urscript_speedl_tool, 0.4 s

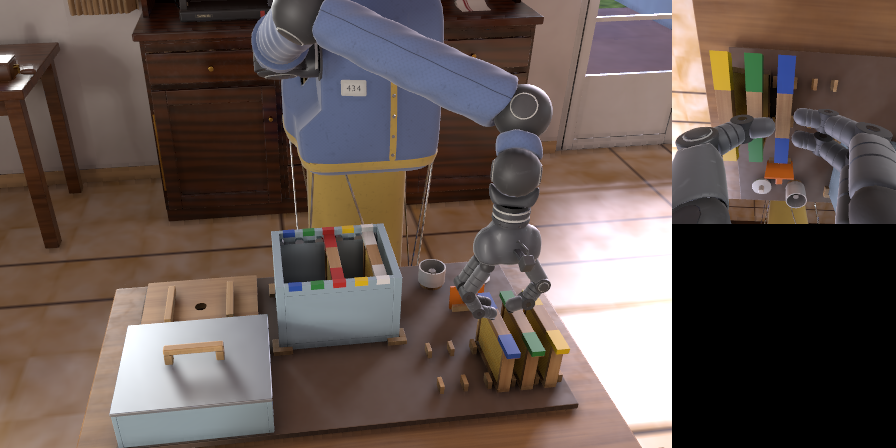R 279 751 921, 1 100 -6, -99 0 -12, 21, tips 0 -22 159, 15 21 160, -15 21 160. Base. Camera 893, 0 53 85, 100 1 0

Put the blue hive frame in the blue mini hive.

speedl(in_tool([0.000, -0.002, 0.056, 0.01, -0.13, -0.02]), a=5)
rq_move(220)
set_thumb([0.000, 0.000, 0.000])
set_index([0.000, 0.000, 0.000])
set_middle([0.000, 0.000, 0.000])
set_base([0.000, 0.000, 0.000])
